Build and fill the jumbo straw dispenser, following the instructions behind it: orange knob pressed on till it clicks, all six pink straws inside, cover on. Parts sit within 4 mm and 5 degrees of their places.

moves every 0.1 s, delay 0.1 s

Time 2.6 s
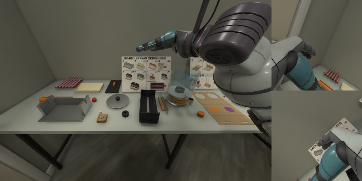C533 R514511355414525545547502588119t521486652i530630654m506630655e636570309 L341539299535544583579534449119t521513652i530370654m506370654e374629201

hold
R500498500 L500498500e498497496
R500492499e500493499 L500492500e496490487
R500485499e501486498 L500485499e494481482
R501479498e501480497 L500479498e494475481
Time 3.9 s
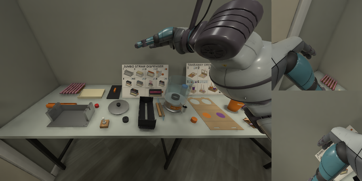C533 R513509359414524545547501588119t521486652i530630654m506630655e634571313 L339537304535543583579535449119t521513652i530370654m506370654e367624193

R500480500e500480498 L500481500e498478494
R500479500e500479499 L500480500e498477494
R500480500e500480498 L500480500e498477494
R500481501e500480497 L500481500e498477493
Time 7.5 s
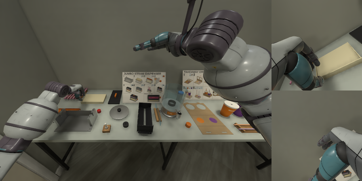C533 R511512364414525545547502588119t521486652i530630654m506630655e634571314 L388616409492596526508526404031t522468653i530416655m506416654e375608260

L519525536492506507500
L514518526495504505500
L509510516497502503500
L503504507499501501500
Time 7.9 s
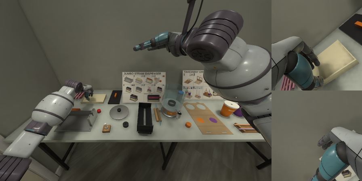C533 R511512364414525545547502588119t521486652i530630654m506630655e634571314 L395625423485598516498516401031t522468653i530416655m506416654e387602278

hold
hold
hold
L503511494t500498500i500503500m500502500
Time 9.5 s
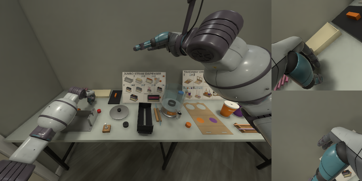C533 R511512364414525545547502588119t521486652i530630654m506630655e634571314 L397637420485598516498516401021t521463653i530421655m506421655e388608274

L503469509
L507471518
L513477532500499500500
L516485539500498500500e526475536
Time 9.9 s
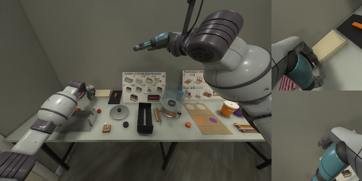C532 R511512364414525545547502588119t521486652i530630654m506630655e634571314 L399625425485598516498516401033t521469653i530415655m506415655e389603279

L514490535500498500500e524477531
L509492523500498501500e517483521
L504496511
hold
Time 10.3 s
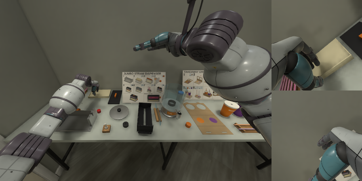C533 R511512364414525545547502588119t521486652i530630654m506630655e634571314 L404621438484598515501515401033t521469653i530415655m506415655e399593292

L500501500501500500500
hold
L501500501i500501500m500501500
L502499506
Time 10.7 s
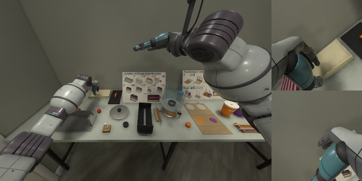C533 R511512364414525545547502588119t521486652i530630654m506630655e634571314 L404621438484598515501516401033t521469653i530415655m506415655e399593292

L503499510
L504500510t500499500
L502501508
L501500505
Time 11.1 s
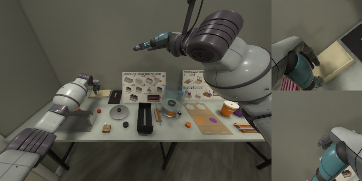C533 R511512364414525545547502588119t521486652i530630654m506630655e634571314 L405621441484598515501516401032t521469653i530416655m506416655e402591295

hold
hold
L500500499500501500500
L500500500
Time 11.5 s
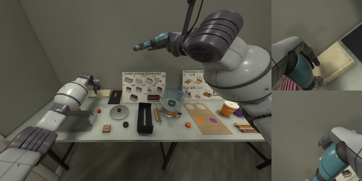C533 R511512364414525545547502588119t521486652i530630654m506630655e634571314 L405621442484597516501516401032t521468653i530416655m506416655e403590296

L500500500500500500500
hold
hold
L500512501t500498500i500502500m500502500
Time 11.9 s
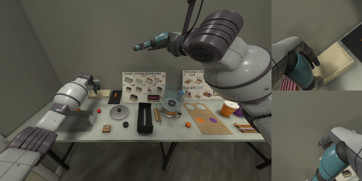C533 R511512364414525545547502588119t521486652i530630654m506630655e634571314 L405621442484597516500516401032t521468653i530416655m506416655e403591296

L500523501t500495500i500505500m500505500
L500530501i500505500m500505500
L499526502t500499500i500501500m500501500
L500523501t501492498i500505499m500503499
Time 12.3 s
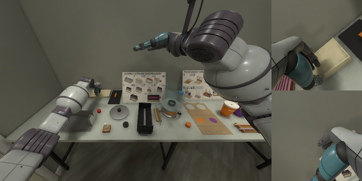C533 R511512364414525545547502588119t521486652i530630654m506630655e634571314 L405632443484598515500516401023t521464653i530421655m506420655e405594295

L501517500t500499500i500502500m500502500
L501512500t500498499i500502499m500502499
L500508500t500491498i500506498m500504499
L500504500t499500500i500501500m500501500
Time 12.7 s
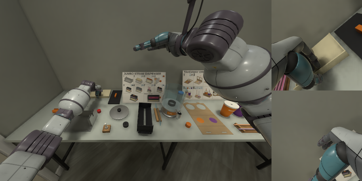C533 R511512364414525545547502588119t521486652i530630654m506630655e634571314 L405637443484598515500516401017t522461652i530424654m506422654e406595295

Lt500495499i500503500m500502500
L500500500t500506502i500496502m500498501
Li500497501
Lt500503501i500499500m500501500
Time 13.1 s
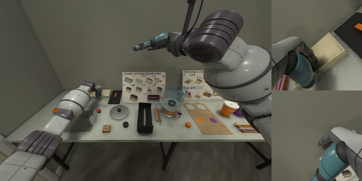C533 R511512364414525545547502588119t521486652i530630654m506630655e634571314 L405638443484597516500516401016t522460653i530424655m506423654e406596295

Lt500497500i500505500m500505500
Lt500495500
Lt500495500i500504500m500505500
Lt500496500i500506500m500505500
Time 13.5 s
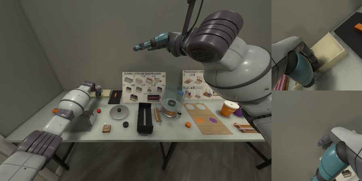C533 R511512364414525545547502588119t521486652i530630654m506630655e634571314 L405638443484597516500516401008t522456653i530428655m506428654e406596295

Lt500496500m500505500
Lt500496500i500506500m500505500
Lt499498500i500502500m500502500
Lt501488495i500509496m500504497
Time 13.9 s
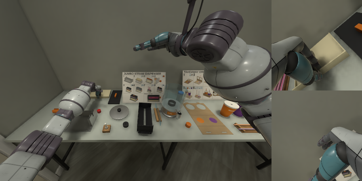C533 R511512364414525545547502588119t521486652i530630654m506630655e634571314 L405638443484597516500516401001t522454654i530432655m506432655e406596295

Lt503474489i499518492m500508495
Lt505464483i499524488m501512494
hold
Li500524488
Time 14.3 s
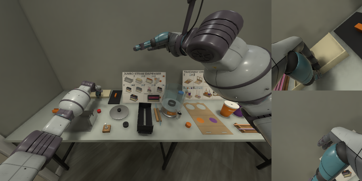C533 R511512364414525545547502588119t521486652i530630654m506630655e634571314 L405638443484598515500516401000t522451652i529434654m507433654e406596295

hold
hold
L500488499
L500477497
L499468492
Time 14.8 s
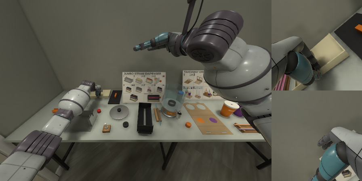C533 R511512364414525545547502588119t521486652i530630654m506630655e634571314 L405633442484597516500516401000t521451652i528434654m507433654e405595294

L497466484e480497491
L495461473
L493458462
L492461452
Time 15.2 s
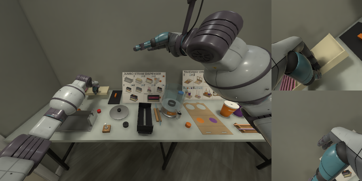C533 R511513364414525545547502588119t521486652i530630654m506630655e634571314 L404618432484597516500516401000t521451652i528434654m507433654e394596287

L491467446
L490478442499501499500
L489488439e463513456
L489496437e464512452
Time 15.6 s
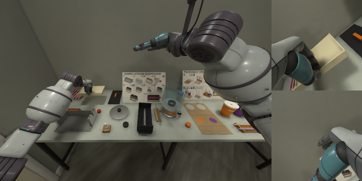C533 R511512364414524545547502588119t521486652i530630654m506630655e634571314 L400608408484597517499517401000t521451652i528434654m507433654e379602271

L490499436
L490500436499501500500
L490501435
L489503436
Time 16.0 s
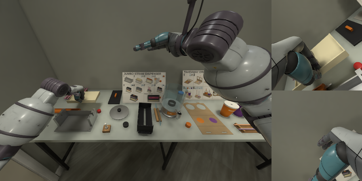C533 R511512364414525545547502588119t521486652i530630654m506630655e634571314 L396608385484597517498517402000t521451652i528434654m507433654e369606255

L489504437
L490505441499501499500
L492505447
L494504460e483491460
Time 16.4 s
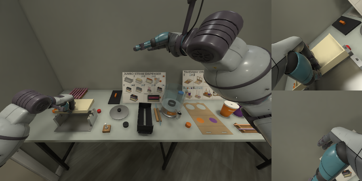C533 R511512364414525545547502588119t521486652i530630654m506630655e634571314 L392609360484597518497518402000t521451652i528434654m507433654e358607231

L496503474
L497502488
L499501496499500500500
hold
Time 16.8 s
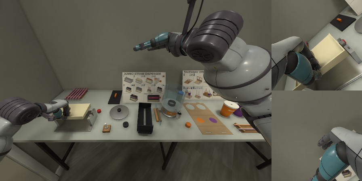C533 R511512364414525545547502588119t521486652i530630654m506630655e634571314 L391610350485597517497517401000t521451652i528434654m507433654e353604218

L500500500m500512494
L500501500
L502508498502500501500
L505515496505500502500
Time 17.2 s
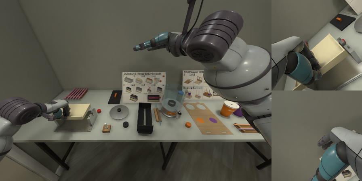C533 R511512364414525545547502588119t521486652i530630654m506630655e634571314 L391611350484597517497516401000t521451652i528434654m506433654e353604218

L504516496
L502512498
L500510500
L500510500
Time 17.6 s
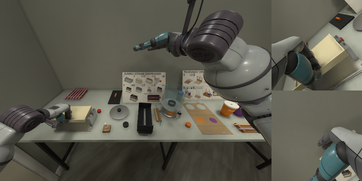C533 R511512364414525545547502588119t521486652i530630654m506630655e634571314 L392617349483596520497520402000t521451652i528434654m506433654e354607214

L500509500
L500508500
L500505500
hold
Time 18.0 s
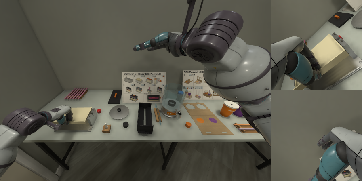C533 R511512364414525545547502588119t521486652i530630654m506630655e634571314 L392621349483596520497520402000t521451652i528434654m506433654e355608213

L500500500501500500500
hold
hold
L500505500501500501500
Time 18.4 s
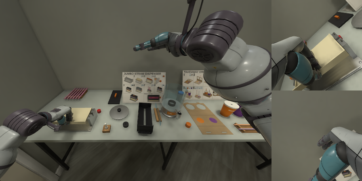C533 R511512364414525545547502588119t521486652i530630654m506630655e634571314 L392621349483596521497521402000t521451652i528434654m506433654e355609212

L501513500
L501522500501501500500
L500527501
L500528500
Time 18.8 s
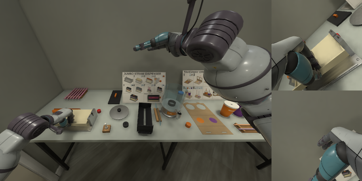C533 R511512364414525545547502588119t521486652i530630654m506630655e634571314 L392629349483596522496522402000t521451652i528434654m506433654e357611209

L500523500
L500517500
L500511500
hold
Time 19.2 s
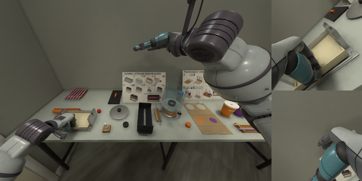C533 R511512364414525545547502588119t521486652i530630654m506630655e634571314 L392636350483596522496522402000t521451652i528434654m506433654e358614207

L500501499
hold
hold
Lt503474489i501519492m500509495
L500501501t501491497i501506498m500503499
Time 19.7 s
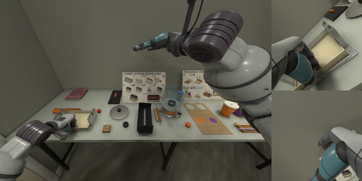C533 R511512364414525545547502588119t521486652i530630654m506630655e634571314 L392637349483596522496522403000t521451652i528434654m506433654e358614207

Lt500501500i499500500m501500500
L500501500i498499500m501499500
hold
L500499500499500500500t500500499i499499499m500499499
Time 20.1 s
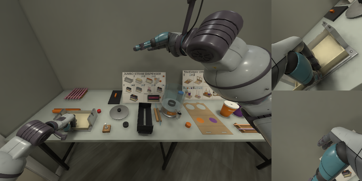C533 R511512364414525545547502588119t521486652i530630654m506630655e634571314 L392637350483596522496522403001t521454653i528432655m506432655e358614207

L500489500t500503499i499498499m500497499
L499477501500500500500t500507500i500492499m500492500
L496469503t500511501i501489500m499490501
L492467506t500512501i502488500m500489500
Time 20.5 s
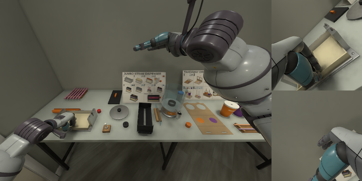C533 R511512364414525545547502588119t521486652i530630654m506630655e634571314 L392633349483596522496521402008t521457652i528429654m506428654e358613208

L483464514500500498500t500511501i501489501m500490500
L473462523500500497500t500511500i501489501m500489500
L464467530499500496500t500511500i500489500m500489500
L459476535498500495500t500511500i500489500m500489500
